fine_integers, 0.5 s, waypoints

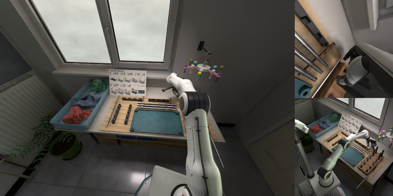R 818 79 89, -13 -57 -81, 94 19 -28, 51, tips 21 17 177, 21 116 178, 9 62 105, -14 57 93, -30 55 85. Base. Camera 23 182 770, 70 21 -68, 29 -96 0
81800,7893,8863,16586,22181,-8170,5086,2150,1690,17666,2139,11639,17833,864,6172,10546,-1425,5738,9348,-3011,5549,8476,0,0,0

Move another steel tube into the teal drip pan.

85445,6916,6463,16091,21866,-8019,5021,2153,1683,17667,2140,11657,17834,860,6155,10631,-1459,5682,9351,-3009,5545,8398,0,-2,-2
